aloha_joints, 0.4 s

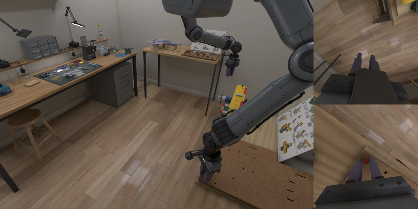R joints -2 56 -117 82 27 -27 102, -120 -393 871, 0 0 -100, 15 99 0, 26. L joints 24 5 -10 55 -36 -76 -45, 533 199 990, 0 0 -100, -100 -5 0, 26. Torso joints 758. Base. Camera -507 -730 1534, 35 76 -55, 91 -41 1
[0.424, 0.084, -0.167, 0.959, -0.633, -1.323, -0.788, 0.27, -0.043, 0.970, -2.037, 1.429, 0.475, -0.471, 1.775, 0.28, 0.758, 0.000, 0.000, 0.000]

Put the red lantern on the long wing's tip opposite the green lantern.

[0.423, 0.084, -0.167, 0.960, -0.633, -1.323, -0.788, 0.27, -0.049, 0.947, -2.026, 1.390, 0.462, -0.459, 1.790, 0.28, 0.758, 0.000, 0.000, 0.000]
